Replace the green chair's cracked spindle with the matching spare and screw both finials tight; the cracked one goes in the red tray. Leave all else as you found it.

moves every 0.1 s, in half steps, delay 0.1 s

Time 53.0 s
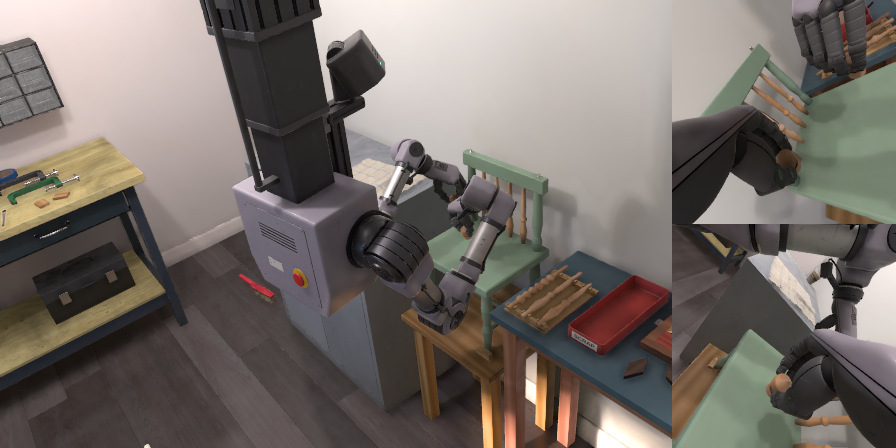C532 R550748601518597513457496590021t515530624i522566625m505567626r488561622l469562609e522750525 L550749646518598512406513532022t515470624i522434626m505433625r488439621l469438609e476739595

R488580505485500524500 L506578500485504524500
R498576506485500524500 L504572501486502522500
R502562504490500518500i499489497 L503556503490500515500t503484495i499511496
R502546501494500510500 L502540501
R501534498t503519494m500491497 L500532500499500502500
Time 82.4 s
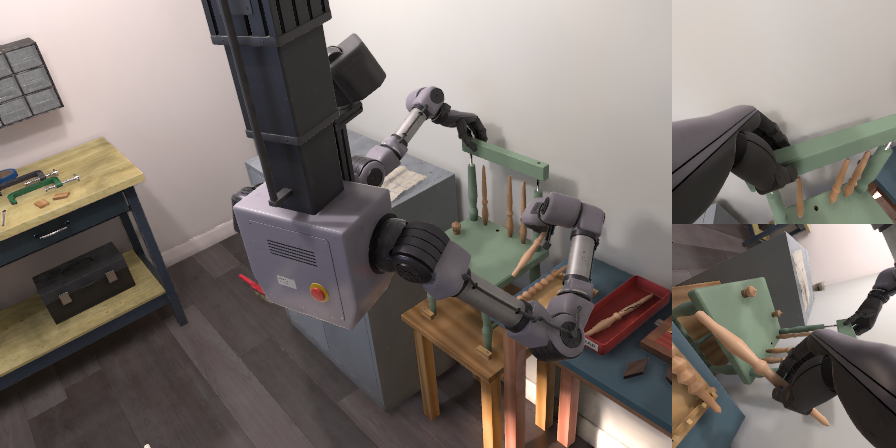C532 R601738579550576542437499578009t515536624i522561625m505560625r488557621l470556610e574733474 L572708656532587462418505443019t515469624i522435626m505435626r488435622l468435609e485689602

R478484547533496459500 Ll498502500
R473490556533496459500 Ll498502500
R469496566531496461500 Ll498502500
R461506582526496464500 Ll497502500
R452514596519498469500 Ll497502500
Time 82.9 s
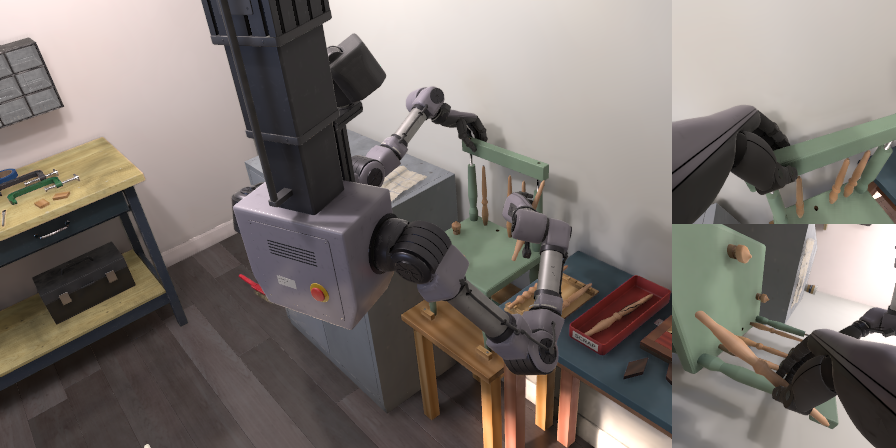C532 R594733595570536561434500575009t515536624i522561625m505560625r488557621l470556610e560746478 L572708656532587462418505443019t515469624i522435626m505435626r488435622l468435609e485689602

R446520602514498475500 Ll497502500
R447524605511498478500 Ll497502499
R449524601510498479500 Lt504467486l497502499
R450522597509498481500 Ll497502500
R460518574506500484500 Ll497501500
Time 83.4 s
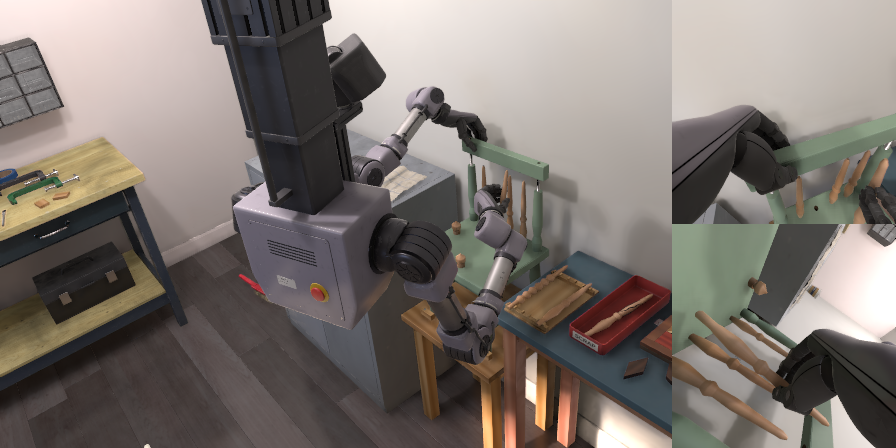C532 R581737622575509566434506575009t515536624i522561625m505560625r488557621l470556610e531757506 L572708656532587462418505443019t515469624i522435626m505435626r488435622l468435609e485689602

R474512549504500490500 Ll497501500
R489508525 Ll497501500
Ll497501500
Li499520492l497501500
Lt505467486l497501500
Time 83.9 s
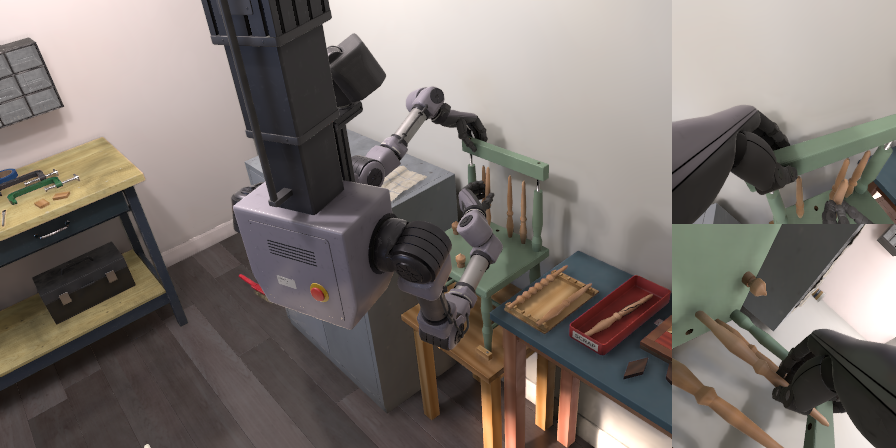C532 R574739634575500566435509575009t515536624i522561625m505560625r488557621l470556610e521755516 L572708656532587462418505442019t515469624i522435626m505435626r488435622l468434609e485690602

Ll497501500
R512500508501500498500 Lt505466485l497501500
R521500516500500497500 Li499521492l497501500
R527500521 Lr500505499l497501500
R526500522498500499500 Lr500505499l497501500
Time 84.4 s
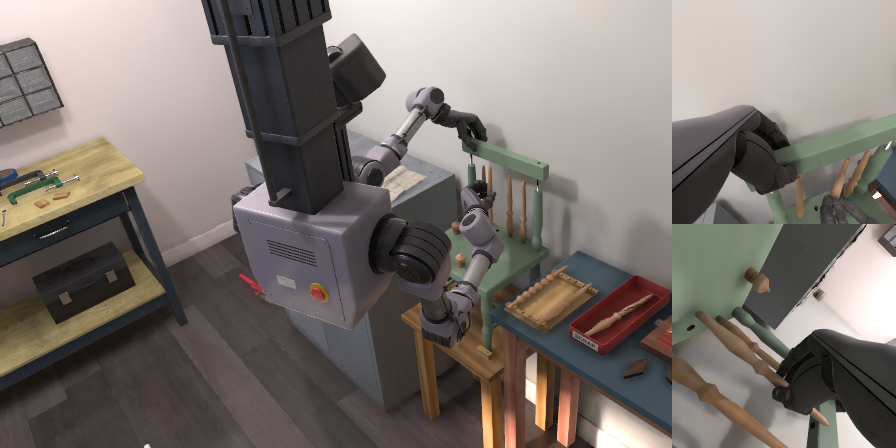C532 R576740636575500566434509575009t515536624i522561625m505560625r488557621l470556610e523755517 L572708656532587462418505442019t515469624i522435626m505435626r488435622l468434609e485690602

R524500521 Lr500505499l497501500
R522498517500500497500 Ll497501500
R513500509 Ll497501500
Lr500505498l497501500
Lr500505498l497501500
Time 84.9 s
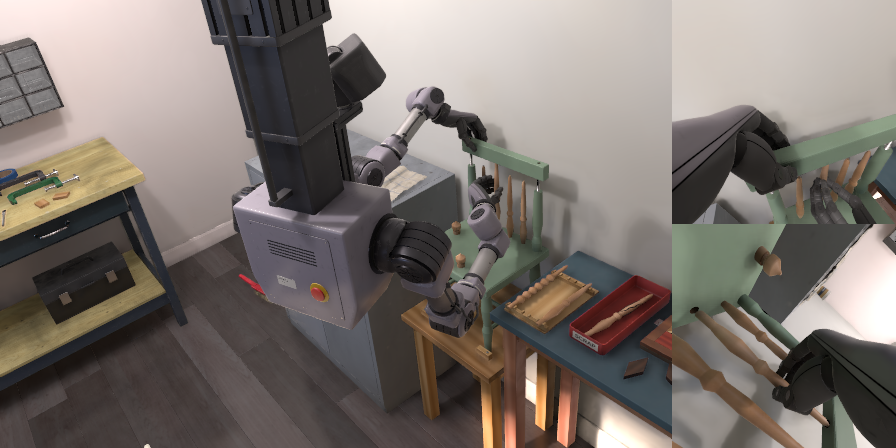C532 R582739641575498566435511575009t515536624i522561625m505560625r488557621l470556610e528752522 L572708656532587462418505442019t515469624i522435626m505435626r488435622l468434609e485690602

Ll497501500
Ll497501500
R500504500t504535482 Lr500504499l497501500
R500510500 Lr500504499l497501500
R500512500 Ll497501500
R500510500 Ll497501500
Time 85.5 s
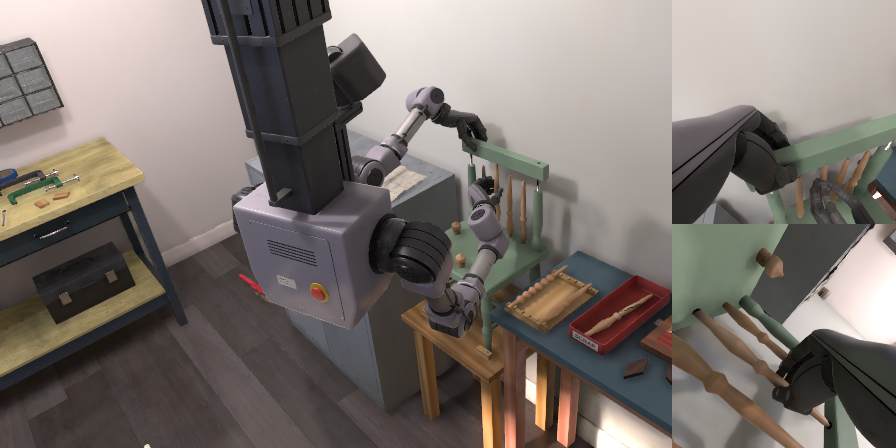C532 R582741640575499566435511575009t515536624i522561625m505560625r488557622l470556610e527752522 L572708656532587462418505442019t515469624i522435626m505435626r488435622l468434609e485690602

R500508500 Ll497501500
R500510500 Ll497501500
R498510499 Ll497501500
Ll497501500
Ll497501500
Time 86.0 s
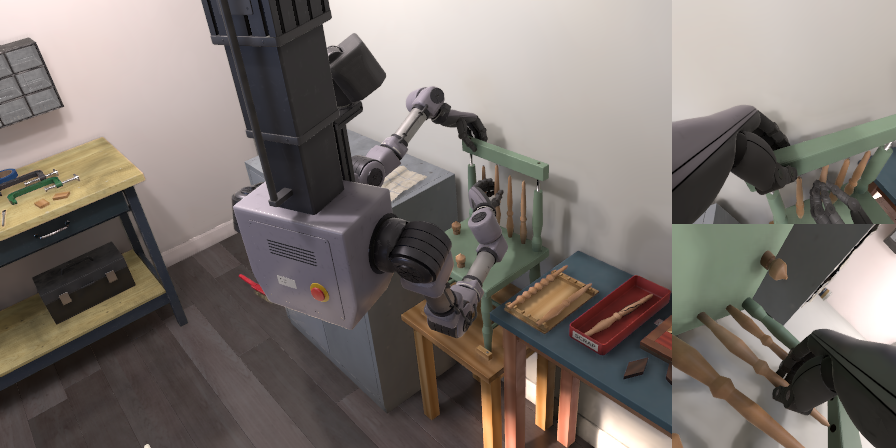C532 R582742641575498566435511575009t515536624i522561625m505560625r488557622l470556610e527752522 L572708656532587462418505442019t515469624i522435626m505435626r488435622l468434609e485690602

Ll497501500
R498506499497500500500 Ll497501500
R497512500 Ll497501500
R499516502496500502500 Ll497501500
R497522500 Ll497501500
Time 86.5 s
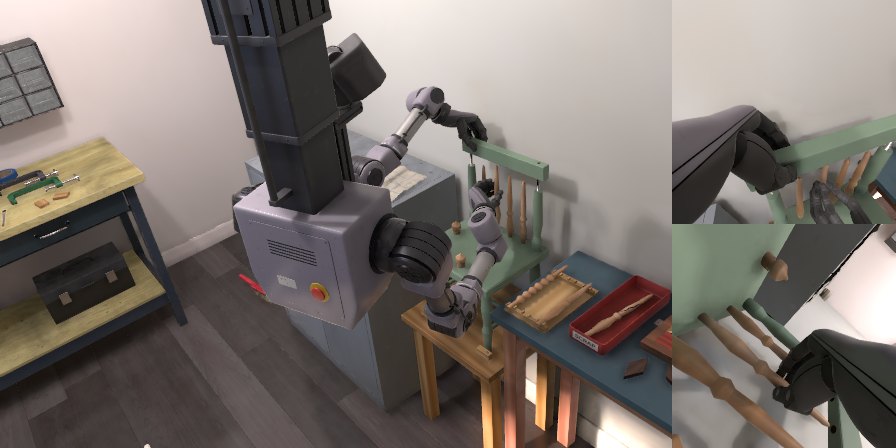C532 R582743641575499566435511575009t514536624i522561625m505560625r488557621l470556610e527752522 L572708656532587462418505442019t515469624i522435626m505435626r488435622l468434609e485690602

R498526499 Lr500505499l497501500
R497530497 Ll497502500
R497530497 Lr500505498l497502500
R497530497 Ll497502500
R497528497 Lr500505498l497502500
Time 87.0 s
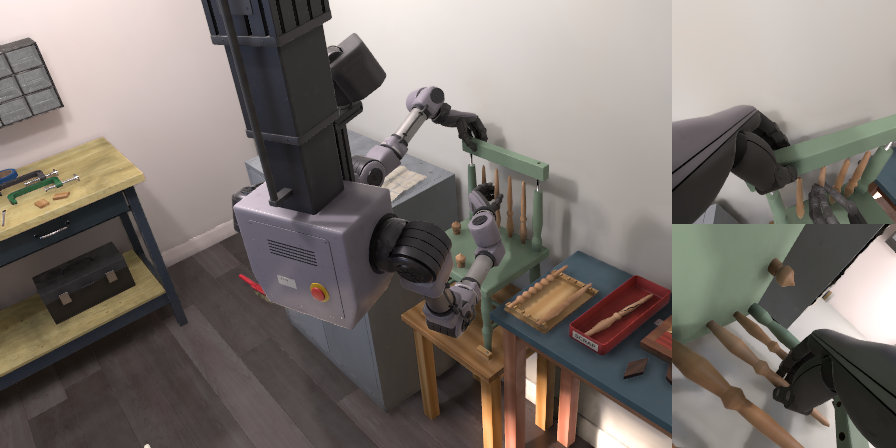C532 R582747641575499566435511575009t514536624i522561625m505560625r488558622l470556610e526752522 L572708656532587462418505443019t515469624i522435626m505435626r488435622l468435609e485690602

Lr500504499l497502500
Lr500504499l497502500
R495518496 Lr500504499l497502500
Rt506535482i498478490 Lr500505499l497502500
R495516496497500500500 L497502500r500505499l497502500
R498510496500500500500 L497510500r500505498l497502500
R498504496 L497520500499500502500r500505498l497502500
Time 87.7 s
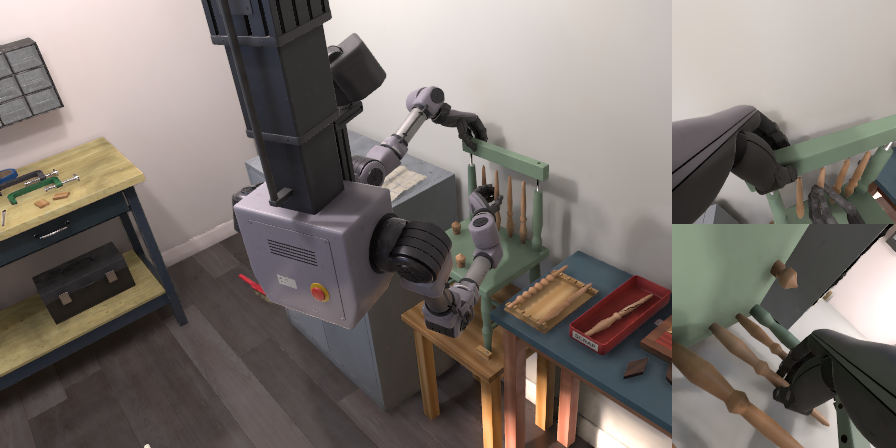C532 R582747641575499566435511575009t514536624i522560625m505560625r488558622l470556610e525752522 L572708656532587462418505443019t515469624i522435626m505435626r488435622l468435609e485690602

R498500496500500500500 L498526499r500505498l497502500
R500500497 L498526499499498502500r500504499l496502499
L498524499r500504499l496502499
R500500500 L498522499499500502500r500504499l496502500
L498522499r500505499l496500500
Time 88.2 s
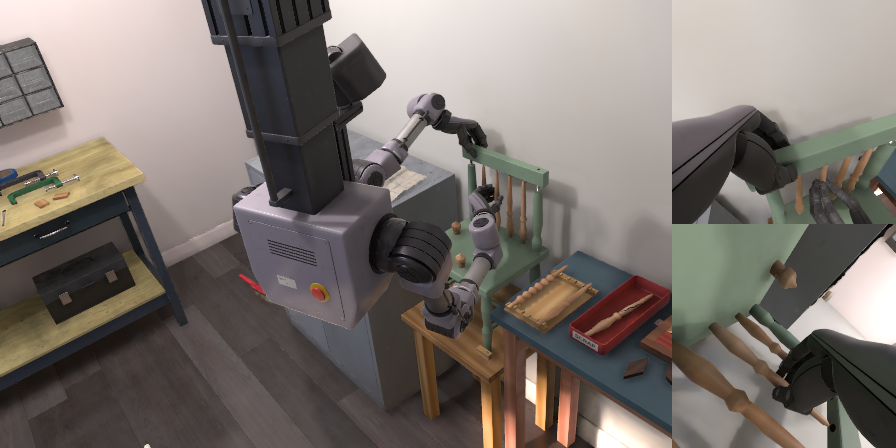C532 R582747641575498566435510575009t515536624i522561625m505560625r488558622l470556610e525752522 L572714656532586461418504442019t515469624i522435626m505435626r488435622l468435608e485692602

L498520499500500503500r500505499l496501500
L498520499499498504500r500505498l496501500
L498518499m500511496r500505498l496501500
L498512499r500505498l496501500
Lr500505499l496501500
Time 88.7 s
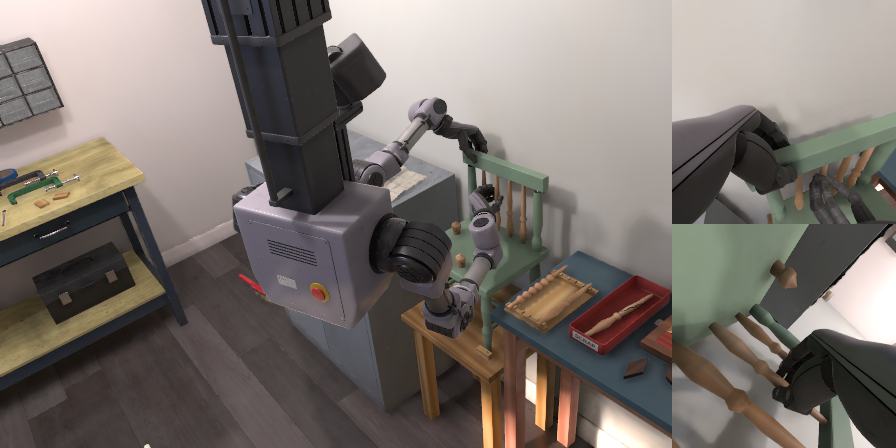C532 R582747641575498566435511575009t515536624i522561625m505560625r488558622l470556610e525752522 L572718656530587460418502442019t515469624i522435626m505435626r488435621l468434609e485692602

L497506500r500505499l496501500
Lr500505499l496501500
Rt504527488i499483493m500492496r500496498 Lt504465485r500506498
Rt501509497i500494498m500497499r500499499
Rt500499500i500501500m500501500r500501500
Rl500501500
Rm500501500r500501500l500502500 Lt504466485m500511495r500506498l499501500
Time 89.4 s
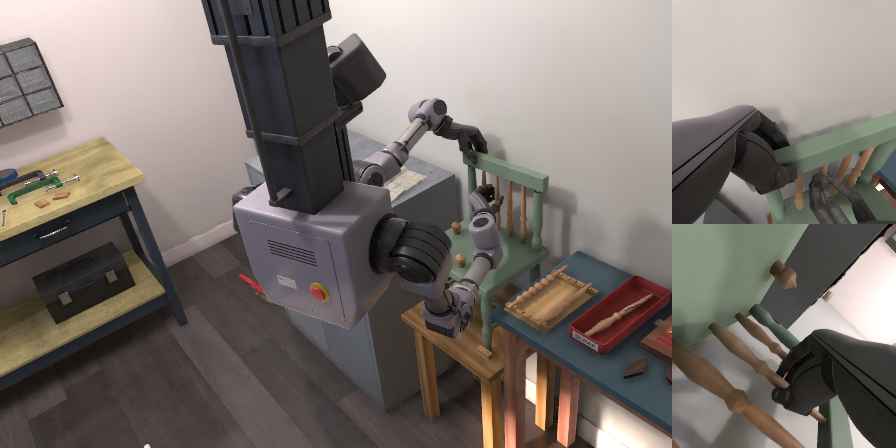C532 R582747641575498566435511575013t515534624i522562625m505561625r488559621l470556610e525752522 L572718656530587460418502442019t515469624i522435626m505435626r488435622l468434609e485693602

Rt500500499i500501500r500501500
Rt500498500i500503500m500503500r500503500l499504500
Rt500492500i501507500m500507500r499508500l498508500
Rt500490500i501508500m500509500r499509500l497512500
Rt500493500i500505500m500505500 Lt505465484r500506498l499501500
Ri500501500m500501500 Lr500506498l499501500
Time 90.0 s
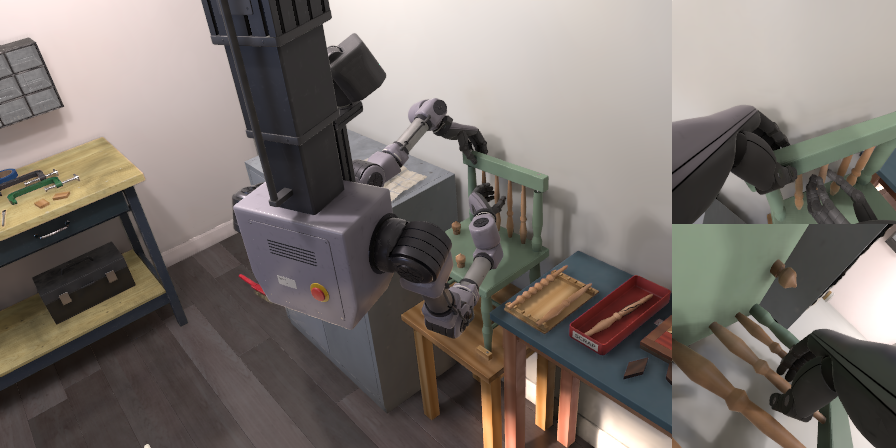C532 R582747641575498566435511575029t515526624i523570626m505569625r487567622l468567610e525752522 L572718656530587460418502442019t515469624i522435626m505435625r488435622l468434609e485693602

Ri500499500 Lr500506498l499501500
R494500498r500501500 Lr500506498l499501500
R481492486502500501500i500499500 Lr500506498l499501500
R465480470502500504500 Lr500506498l499501500
R456466456498500509500 Lr500506498l499501500
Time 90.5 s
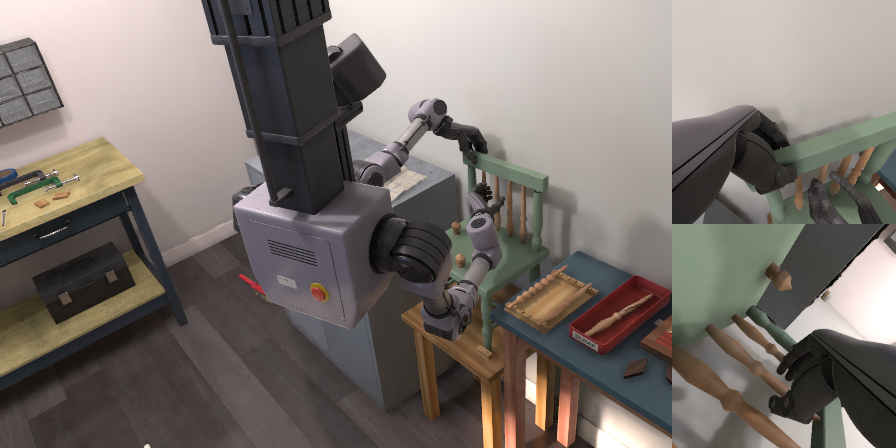C532 R580746638575498566435510575030t515524624i522570626m505569625r487570622l467570610e524753521 L572718656530587460418502442019t515469624i522435626m505435625r488435622l468434609e485693602

R464450450495500515500 Lr500506498l499501500
R487438451496502523500 Li498522491r500506498l499501500
R508428457494504532500 Lr500506498l499501500
R521424460491504535500 Lr500506498l499501500
R526422461491506535500 Lt505464484r500506498l499501500
